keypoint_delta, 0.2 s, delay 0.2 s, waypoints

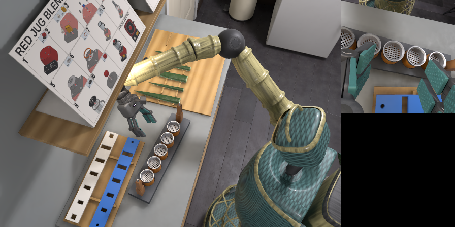R -110 1158 638, 47 80 -37, -49 -10 -86, 71. Base. Camera 2223, 0 86 52, 100 0 0

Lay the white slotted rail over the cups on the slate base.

R465503454476515554524513525 B500500500
